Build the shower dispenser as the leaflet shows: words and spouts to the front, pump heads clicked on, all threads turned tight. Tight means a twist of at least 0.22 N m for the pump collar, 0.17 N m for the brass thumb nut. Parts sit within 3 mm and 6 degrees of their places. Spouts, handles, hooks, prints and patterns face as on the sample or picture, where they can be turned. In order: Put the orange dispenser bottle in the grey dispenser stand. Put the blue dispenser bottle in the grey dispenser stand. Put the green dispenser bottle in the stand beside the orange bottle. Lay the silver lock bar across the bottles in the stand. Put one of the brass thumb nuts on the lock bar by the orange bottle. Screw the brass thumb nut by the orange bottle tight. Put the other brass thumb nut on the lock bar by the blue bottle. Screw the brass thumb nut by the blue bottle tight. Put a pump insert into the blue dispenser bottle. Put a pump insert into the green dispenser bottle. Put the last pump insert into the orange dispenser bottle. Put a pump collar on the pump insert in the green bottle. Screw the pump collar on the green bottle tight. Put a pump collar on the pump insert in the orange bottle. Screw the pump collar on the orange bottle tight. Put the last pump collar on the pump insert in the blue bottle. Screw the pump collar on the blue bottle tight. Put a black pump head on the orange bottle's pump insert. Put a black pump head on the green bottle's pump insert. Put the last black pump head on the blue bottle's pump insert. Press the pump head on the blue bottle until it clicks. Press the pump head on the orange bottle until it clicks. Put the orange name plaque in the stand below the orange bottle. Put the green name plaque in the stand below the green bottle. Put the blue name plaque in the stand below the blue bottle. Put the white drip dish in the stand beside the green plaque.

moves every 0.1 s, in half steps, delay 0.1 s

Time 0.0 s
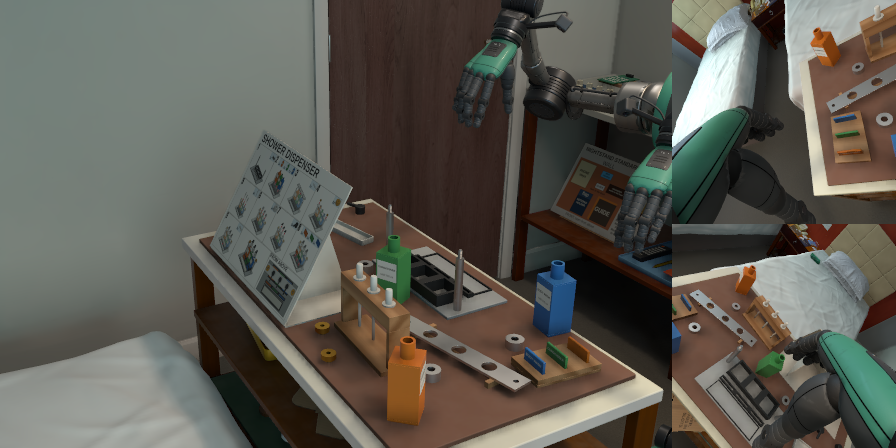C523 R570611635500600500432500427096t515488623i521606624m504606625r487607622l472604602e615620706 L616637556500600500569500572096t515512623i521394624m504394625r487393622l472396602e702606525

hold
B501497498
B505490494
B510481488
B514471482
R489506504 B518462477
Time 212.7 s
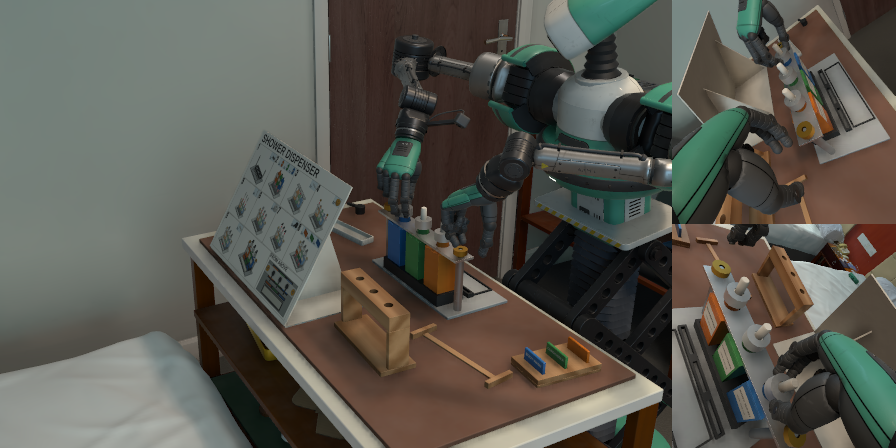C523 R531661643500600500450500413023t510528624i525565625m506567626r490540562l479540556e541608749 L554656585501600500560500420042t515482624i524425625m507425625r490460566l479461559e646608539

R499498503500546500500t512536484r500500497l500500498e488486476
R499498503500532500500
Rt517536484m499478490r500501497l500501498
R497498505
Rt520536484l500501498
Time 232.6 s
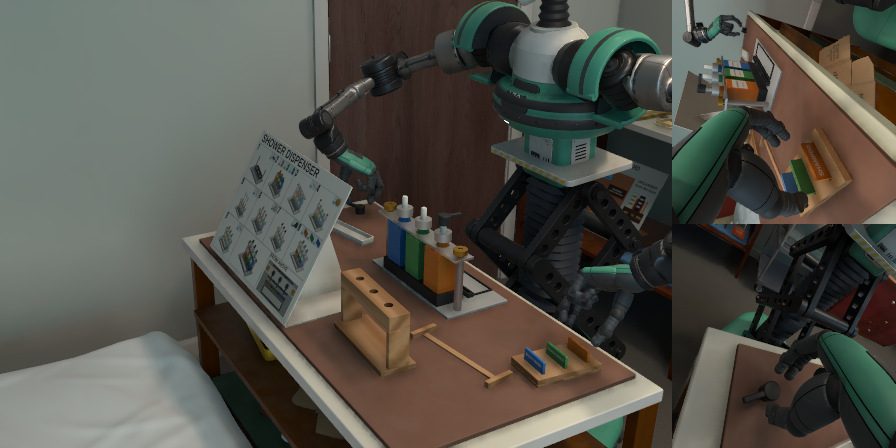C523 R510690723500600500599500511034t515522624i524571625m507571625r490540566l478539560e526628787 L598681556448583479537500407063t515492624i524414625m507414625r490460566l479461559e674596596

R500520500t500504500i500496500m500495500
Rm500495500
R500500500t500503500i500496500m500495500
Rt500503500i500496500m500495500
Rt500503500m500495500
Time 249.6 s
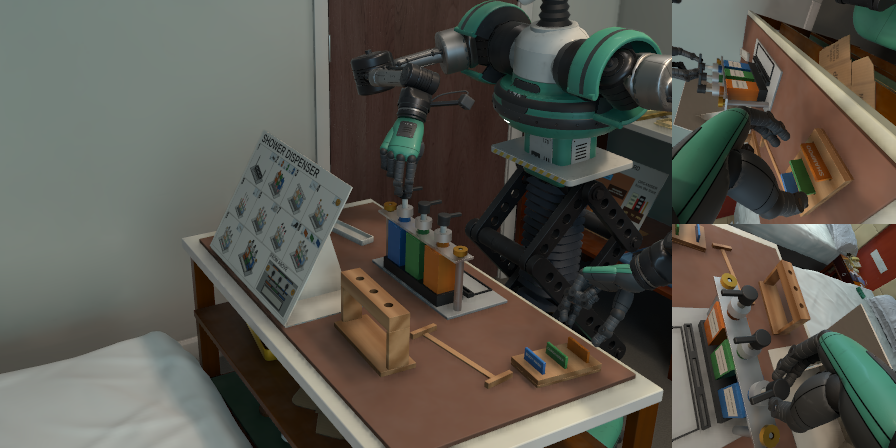C523 R531651642494600506468504405017t514529624i524560625m506561624r490543556l478542551e518616744 L598681556448583479537500407063t515492624i524414625m507414625r490460566l479461559e674596596

Rt503523493i498488496m500490496
R501512502t505536484i497481492m499484492r500499501l500500501
R501516502t506542479i496478490m499481490
R501518502t507543478i495477490m499479490
R498522501r500501499l501500500
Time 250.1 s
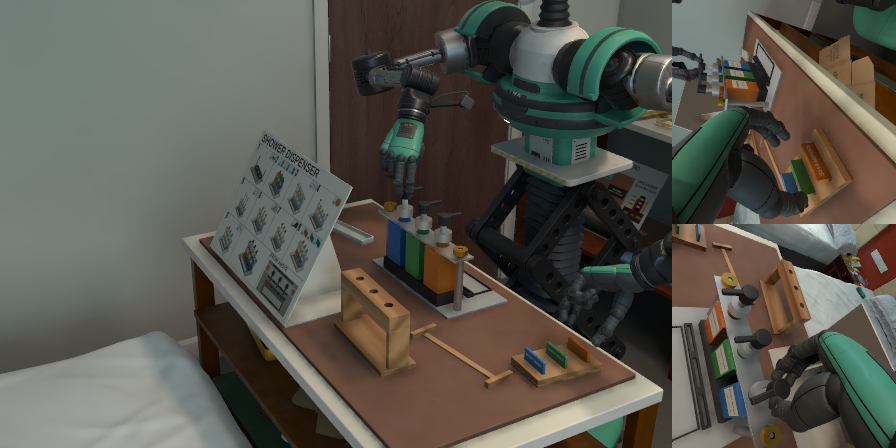C523 R531651642494600506469504405015t514530624i521560625m507561624r490542557l478542551e518617744 L598681556448583479537500407063t515492624i524414625m507414625r490460566l479461559e674596596

R498526501
R498530501t507543477i494480490
R498532501
R498534501
R496534501
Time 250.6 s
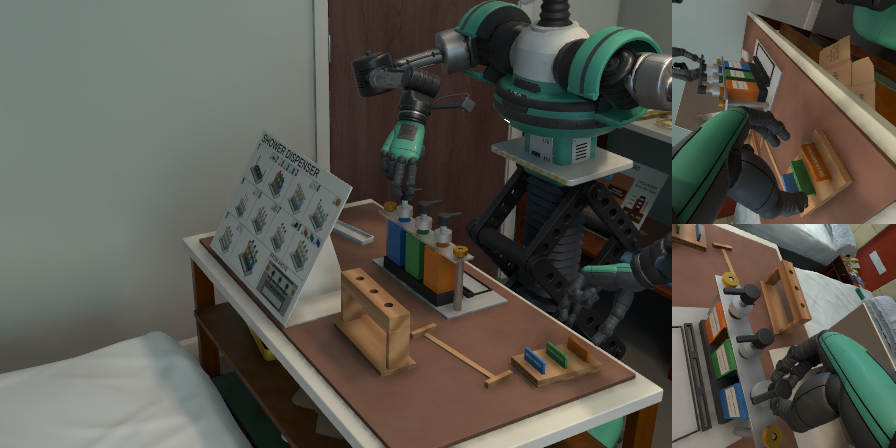C523 R531652642493600505469503405014t513530624i523559624m503560624r490543556l478542551e519617744 L598681556448583479537500407063t515492624i524414625m507414625r490460566l479461559e674596596

R496532501
hold
hold
R496518501t507538482i498481492m502483492
R496508501t506534485i498483494m503485493
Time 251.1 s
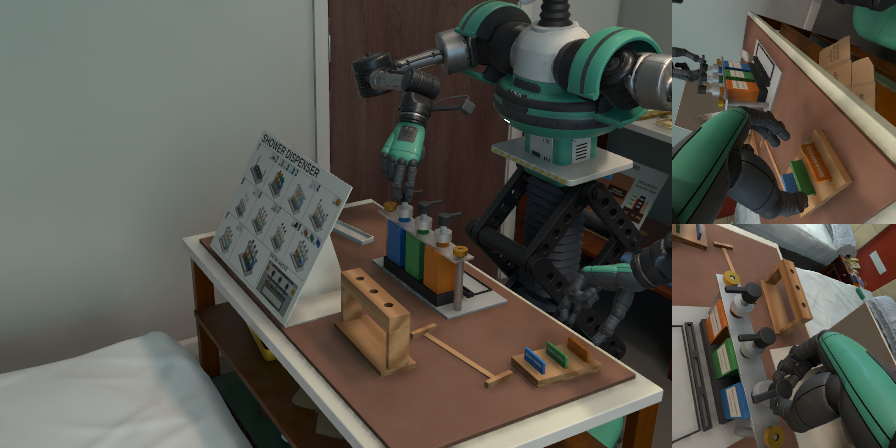C523 R531653642494600506469503405014t513531623i523559625m502560624r490543556l478542551e519618744 L598681556448583479537500407063t515492624i524414625m507414625r490460566l479461559e674596596

R496500501t505531487i498485494m503486494
R498494501t505529488i498485494m502487494
R500494500t503528489i498485494
Rt503524491i498487495m500488494l500500499
Rt503525491
Rm500487494
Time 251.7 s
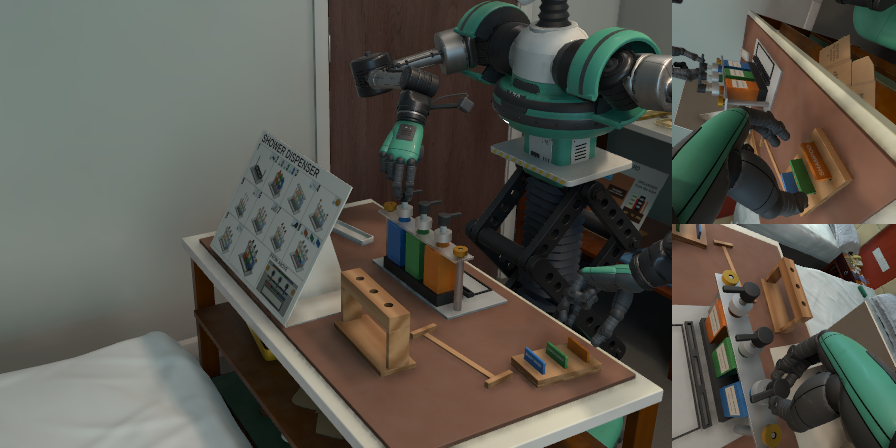C523 R531652642494600507468505405015t515530624i525560625m505561625r490543556l478542551e518617744 L598681556448583479537500407063t515492624i524414625m507414625r490460566l479461559e674596596

Rt502520494i497490497m500490496
R500500500t501507498i499497499m500497499
R500502500t500499500i500501500m500501500
R501504502i500501500m500501500
Rt500499500i500502500m500502500
Rt500498500i500502500m500502500
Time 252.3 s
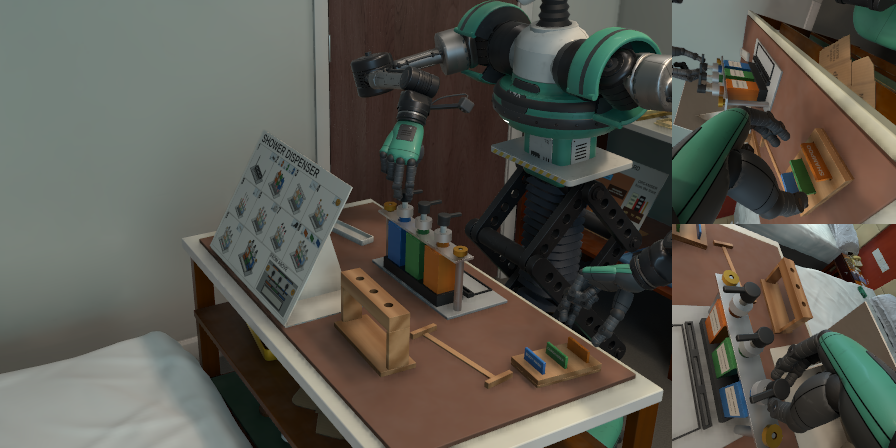C523 R531652642494600507469504405020t515528624i525562626m505563625r490543556l478542550e519617744 L598681556448583479537500407063t515492624i524414625m507414625r490460566l479461559e674596596

Rt500495500i500507500m500506500r500499502l500499501
Rt500494500i499509500m501509500l500499503
Rt500496500m501506500r500498506l501498506
Ri499503500r500499504l500499504
Rt501503500i499497500m501499500r500498507l501499506
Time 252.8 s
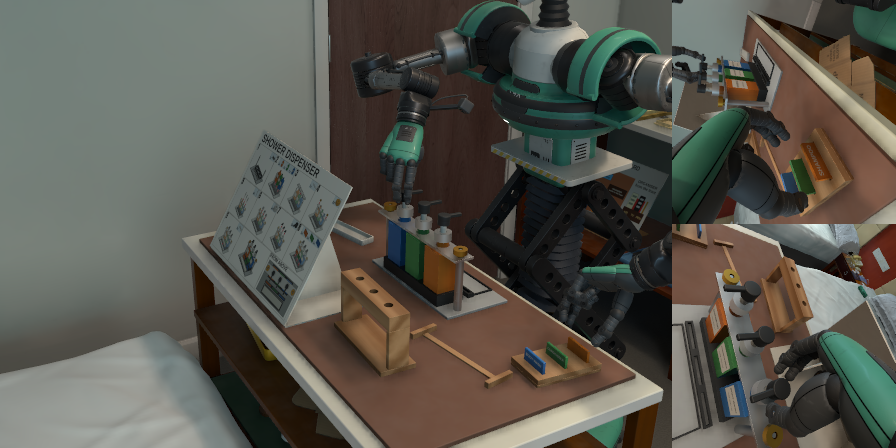C523 R531653643494600507468505405034t514522624i524571626m506571625r490541561l478540555e519617744 L598681556448583479537500407063t515492624i524414625m507414625r490460566l479461559e674596596

R501498502t501506500i500494500m500496500
R501494502m500495500
R501494502t500504500i500494500m500495500
Rt500503500i500494500m500495500
Rt500503500i500494500m500495500
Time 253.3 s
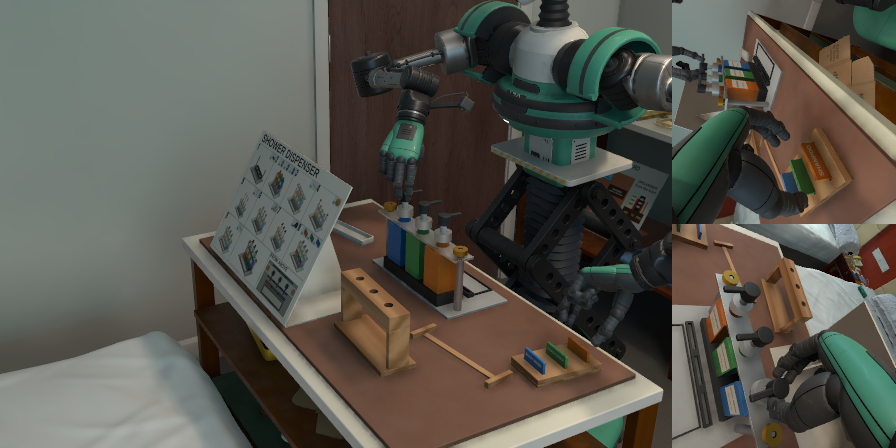C523 R531652643494600507469505405021t515528624i524563626m506565625r490540566l479539559e518617744 L598681556448583479537500407063t515492624i524414625m507414625r490460566l479461559e674596596

Rt500499500i500499499m500495500
R498500501501500497500t500503500i499497499m500499500
R498500501499498492500t501511497i499494498m500497498r500501499l500500499
R499500503499496490500t501516496i499492498m500495497r500500497l500500497
R497500503499496490500t501514496l501500497
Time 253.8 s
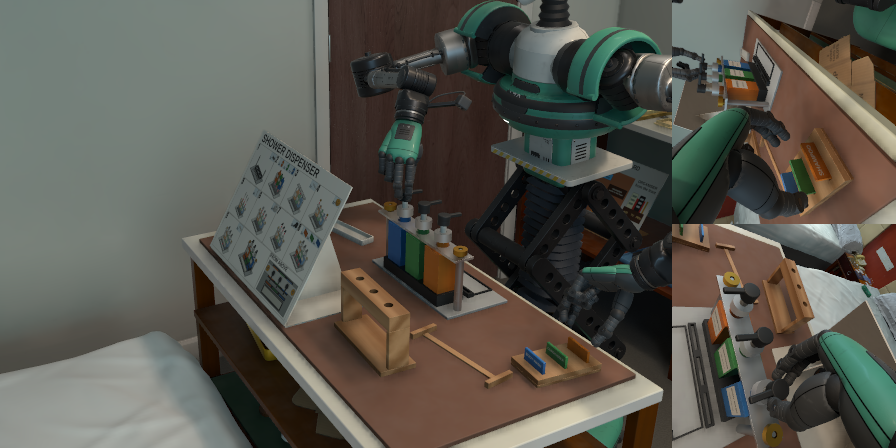C523 R531652643499600507470506405018t515529624i524561626m506563625r490540564l479539558e518618745 L598681556448583479537500407063t515492624i524414625m507414625r490460566l479461559e674596596

R498500501499498492500t501514496i498491498m500494498r500500497
Rr500500497l501501498
Rl500500498
Rr500500497l500500498
Rl500500498
Ri499491497r500501497l500501498
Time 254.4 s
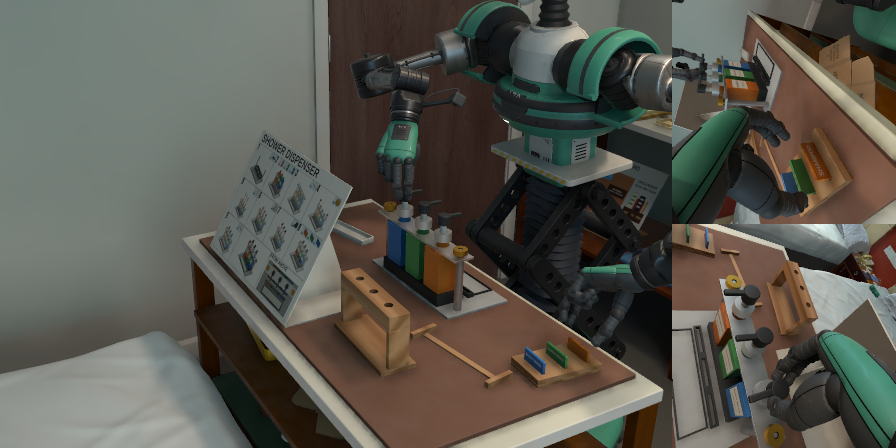C523 R531652643502600506471507404017t516529624i524561626m507562625r491540559l479540554e518618745 L598681556448583479537500407063t515492624i524414625m507414625r490460566l479461559e674596596

hold
Rt501515496m499494498l500501498
R501502502t501516495r499501499
Ri498491497l500501499
Rt501517495m500493498r499501499l500501499
Rt501519494i498489496m500492497r500501499
R498500501501500497500t501523492i497487495m500490496r500502499
R498500501502500493500
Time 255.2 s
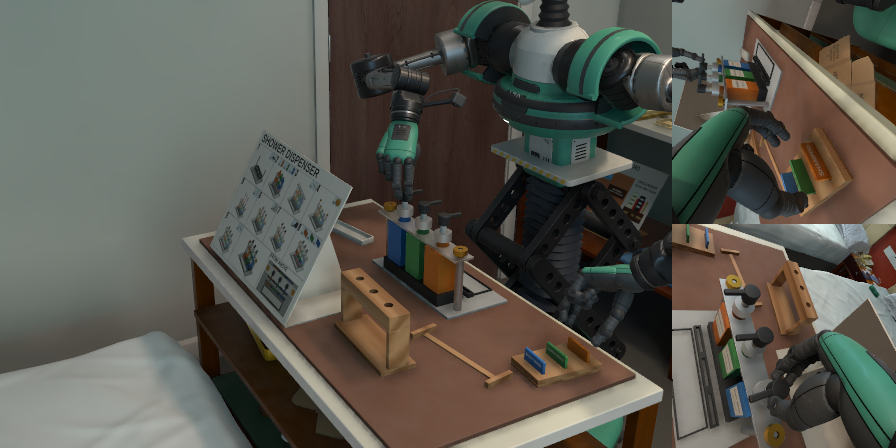C523 R531652643503600506471507405016t516530624i524561626m506562625r490542556l478542551e518618745 L598681556448583479537500407063t515492624i524414625m507414625r490460566l479461559e674596596

R498500501501500489500
R496500501500500487500
R496500501501500489500
R498500501500500494500e499496503
hold
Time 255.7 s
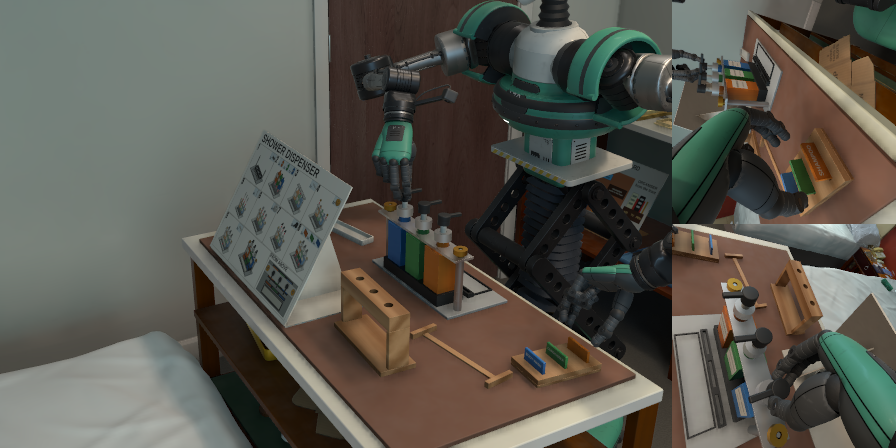C523 R531652643512599507472510405016t515530624i524561626m506562625r490543556l478542551e519619746 L598681556448583479537500407063t515492624i524414625m507414625r490460566l479461559e674596596

Rt501517495i499490497m500494498
hold
Rt500510497i499494498m500496498
R501502502t500502500i499499500m500499500
Rt500499500i499501500m500501500
Rt500499500i499501500m500501500
Rt500498500i500502500m500502500
Rt500498500i500502500m500502500
Rt500494500i500510499m500508500r500498502l500499502
Rt500496500i500510499m500509500r500499504l500499503
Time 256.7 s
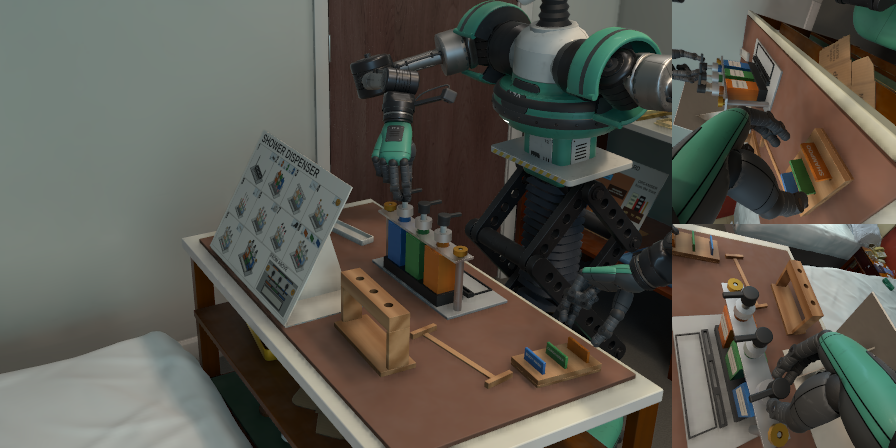C523 R531652643512599507472510405026t515525624i524566626m506567625r490543556l478542551e518619746 L598681556448583479537500407063t515492624i524414625m507414625r490460566l479461559e674596596

Ri500506499m500505500r500498507l501498506
Ri500501500l500499504
Ri500499500r500500504l500500503
Rr500500502l500500502
Ri500499500r500500502
hold
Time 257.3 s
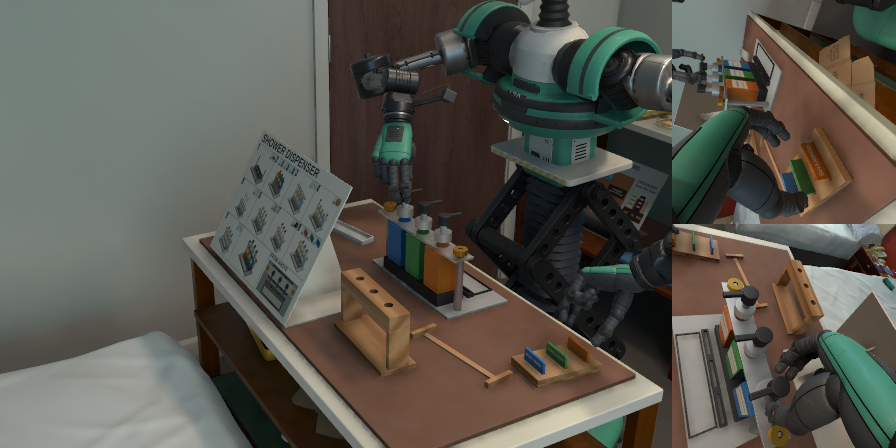C523 R531652643512599507472510405034t515523624i524571625m506572625r490541565l478540558e518619746 L598681556448583479537500407063t515492624i524414625m507414625r490460566l479461559e674596596

Rr500500501l501500501
Rr500499501
hold
Rl500499501
R500498500
R500476500
R501450497499498503500
R515444476495496510500
R530456448492492515500
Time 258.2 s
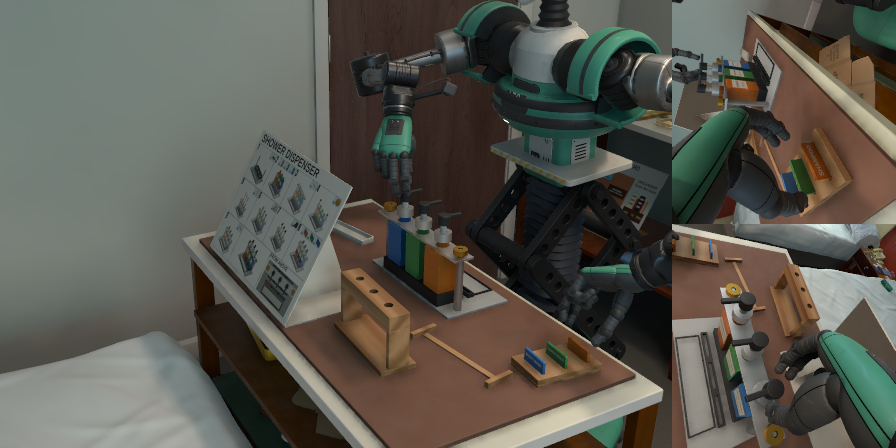C523 R531645642510599506473509404034t515523624i524571625m506572625r490540566l478539560e518615743 L598681556448583479537500407063t515492624i524414625m507414625r490460566l479461559e674596596

R540480428492492515500
R546506420494492513500
R545518418494494513500e526494431
R546518420492494513500e531494431
R539516433493494511500e530498444
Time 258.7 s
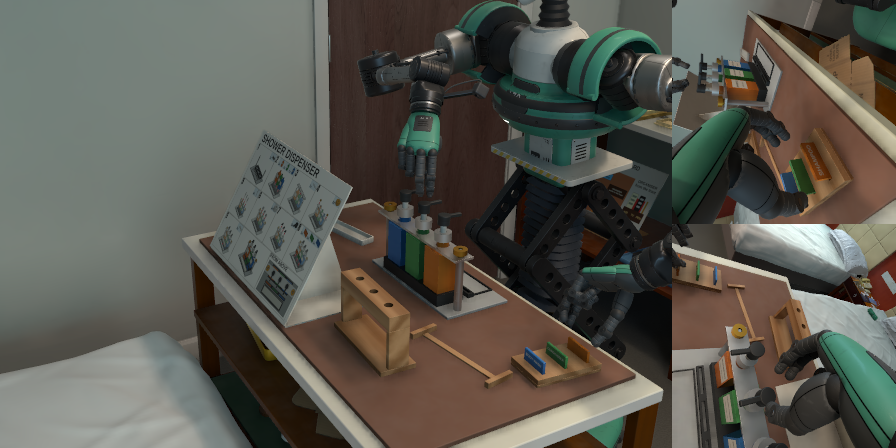C523 R542644622497600500479499402034t515523624i524571625m506572625r490540566l478539560e525613724 L598682556448583479537500407063t515492624i524414625m507414625r490460566l479461559e674596596

R528512449494496508500
R516508472496498506500
hold
hold
R498498501
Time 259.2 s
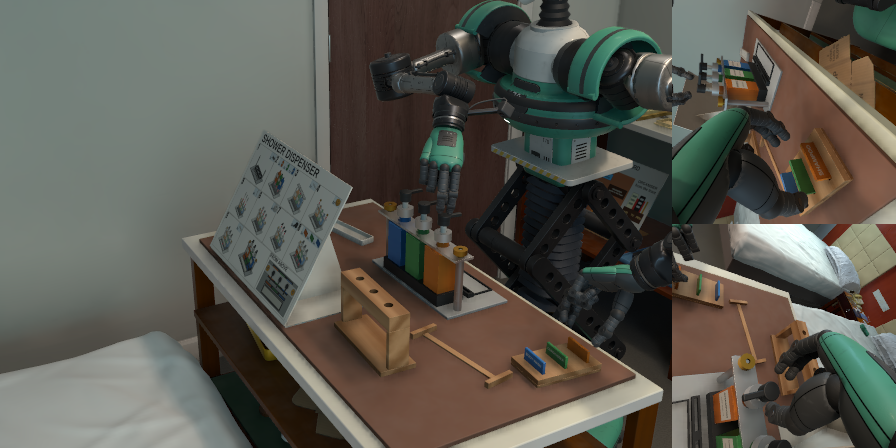C523 R547646613492600497482495402034t515523624i524571625m506572625r490540566l478539560e528613718 L598681556448583479537500407063t515492624i524414625m507414625r490460566l479461559e674596596

hold
R500508500
R500520500
R498524501
R498524501t500502500i500499500m500499500
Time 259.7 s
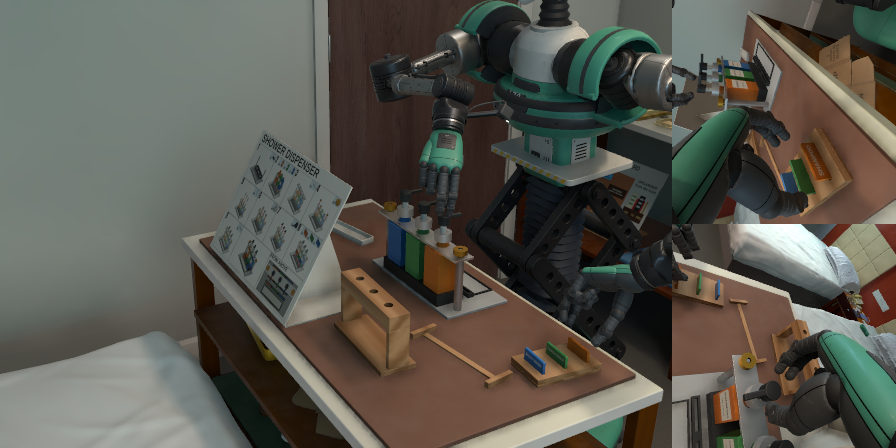C523 R547649612492600496482495402034t515523624i524571625m506572625r490540566l478539560e529614719 L598681556448583479537500407063t515492624i524414625m507414625r490460566l479461559e674596596

R500518500t500505500i500496500m500496500
R500508500t500505500i500496500
Rt500505500i500496500m500496500
Rt500504500i500496500m500496500
Rt500504500i500496500m500496500
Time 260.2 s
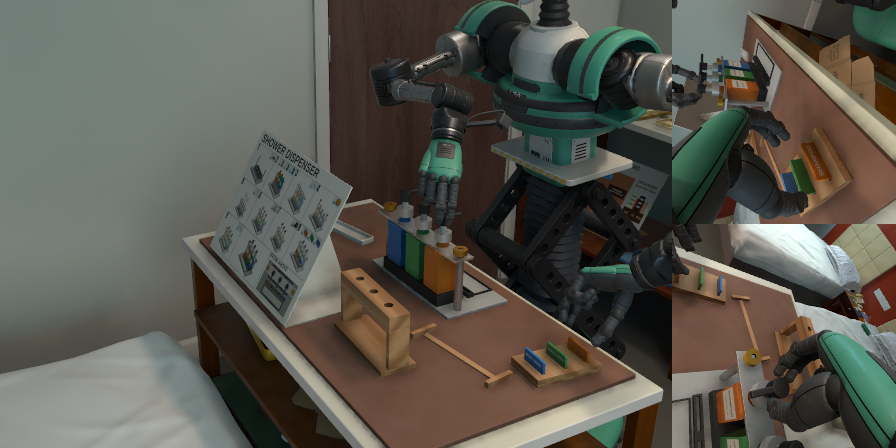C523 R547652612492600496482495402023t515529624i524566625m506567625r490540566l478539560e529616719 L598681556448583479537500407063t515492624i524414625m507414625r490460566l479461559e674596596

Rt500504500i500496500m500496500
R500500500501500496500t500499500i499500500m500496500
R498500501503502491500t500507498i499497499m500498499
R498500501505502488500t501517495i499493498m500495498r500500497l501500498
R497500499505502488500t502521493i499491497m500493497
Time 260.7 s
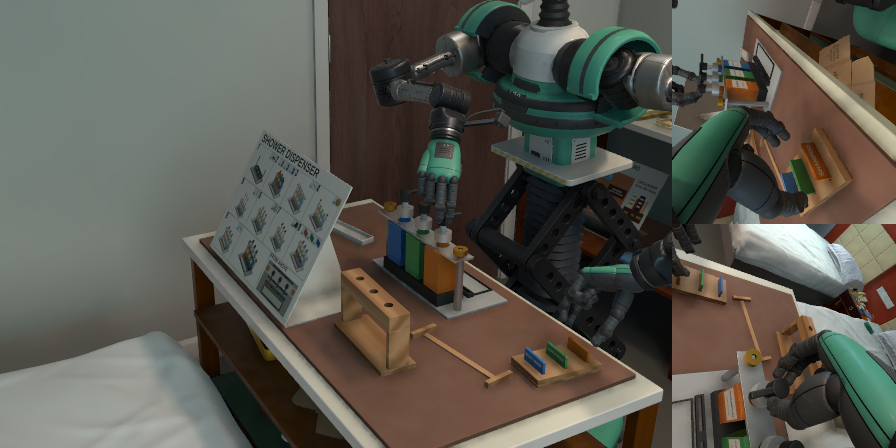C523 R547652612496600498481497402019t515530624i523564625m506564625r490540566l479539560e529616719 L598681556448583479537500407063t515492624i524414625m507414625r490460566l479461559e674596596

R496500499505502488500t501517495i499492498r500500497l501501497e501494496
R496500499505502488500i499491497r500500497
R497500499503502491500t501517494m500492497r500500497l501500498e499490496
R500500500t502518494r500500497l500500498
Rr500500497l500500498
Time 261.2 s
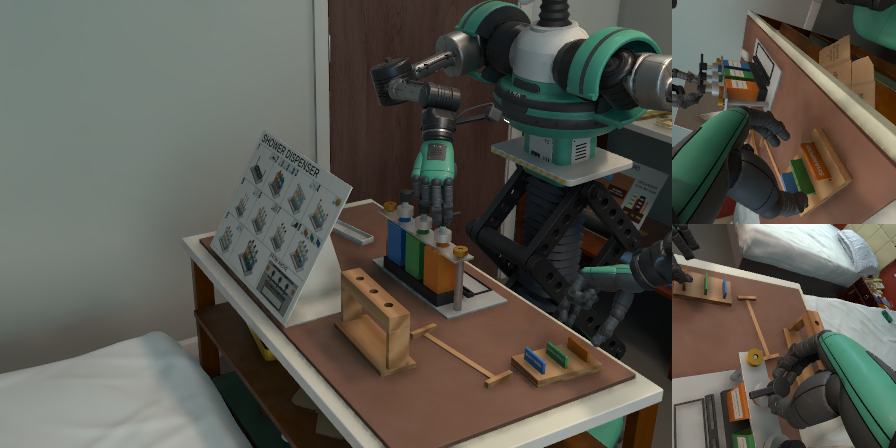C523 R546652612506600502479503402016t515531624i524563625m506563624r490540561l479540555e529614718 L598681556448583479537500407063t515492624i524414625m507414625r490460566l479461559e674596596

Rt502519493l500500498
Ri498491497m499492497r500501498l500501498 Li500499500
Rr500501498l500501498 Lt500502500i499497501m499502500
Lt500507500i497492501m498519492
Lt500513500i494486500m499536475
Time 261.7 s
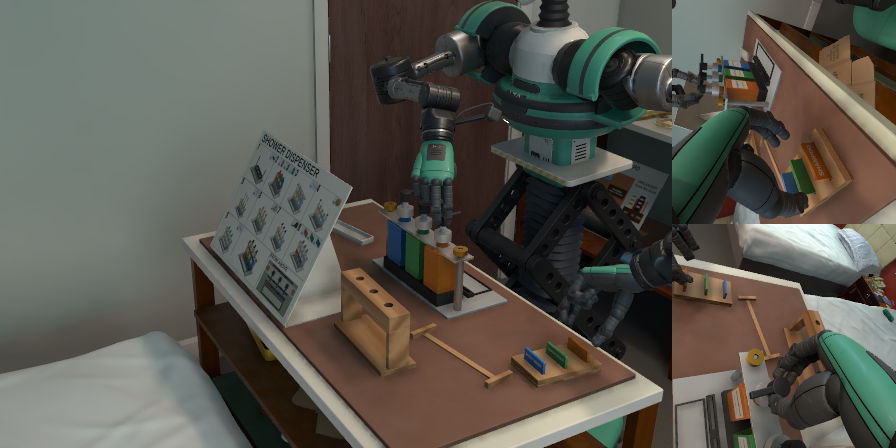C523 R546652612506600501479503402016t515532624i524563625m506563624r490541557l479541552e529614718 L598681556448583479537500407065t515495625i523410626m506420623r490460566l479461559e674596596

Rr499501499l500501499 Lt500516499i493485498m500536460
Lt500512499i496490498m498520463
Lt500506499i496494498m500508479
Rr500502499 Lt500503499i497498499
Lm501501495
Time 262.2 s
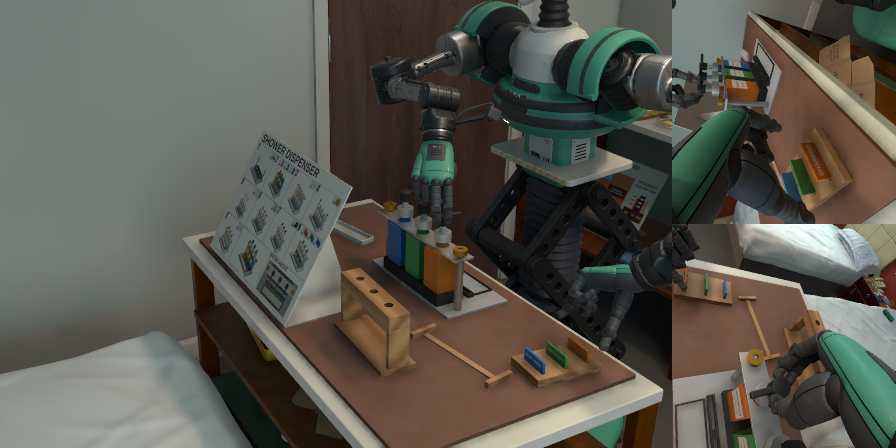C523 R546652612506600501479503402016t515532624i524563625m506563624r490542556l478542551e529614718 L598681556448583479537500407072t515512623i516394624m505456579r490460566l479461559e674596596

Rt502516495i499492498m500493498 Lt500498501i499501501
Rt501507498i500497499m500497499r500499500 L500502500t500492502i500507502
Rt500499500i500501500m500501500 L500504500t500487501i500511501
Rt500499500m500501500 L501504502t500488500i500515501
Rt500499500i500502500m500502500 L501504502500498500500t500490500i500512500
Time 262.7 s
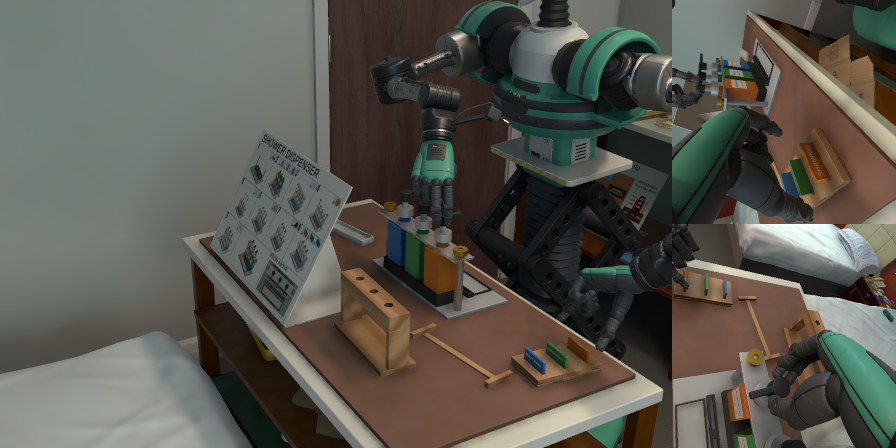C523 R546652612506600502479503402020t515530624i524565625m506565625r490542556l478542551e529614718 L598682556448583479537500407053t515500625i515407625m506457575r490460566l479461559e673596596

Rt500498500i500502500m500502500 L500506500t500497500i500503500m500500499
Rt500495500i500505500m500505500r500500501l500500501 L500506500t500498500i500501500
Rt500494500i500505500m500506500r500499504 L501506502t500497500i500503500
R500496500t500495500m500503500r500499503l501498505 L501504502t500491500i500509500m500500498r500500499l500500499
R500474500500502500500r500499506l500499503 L498504501t500499500i500501500m500500501r499500500l500500501
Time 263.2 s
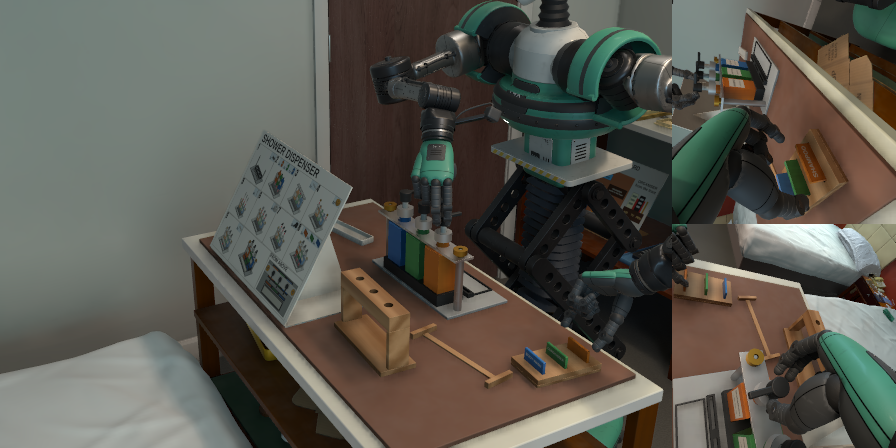C523 R546652612506600502479503402032t515524624i524570625m506571625r490541559l478541553e529614718 L598684556448583479538500407041t515493625i515416625m506457573r490460566l478461559e673597596

R497446505500504500500t500503500i500499500r500499507l501498507e492456501 L500504500t500501500m500500501
R486442530501510502500t500505500i500493500m501494500r500500506e478448524 L500506500500498500500t500502500r500500501
R471454560501516502500t500505500i500491500m501491501e467466548 L501504502
R460478580500518500500t500504500i500496500m500496500 L501504502l501500500
R453500591500516500500t500504500i500496500m500496500 L501504502
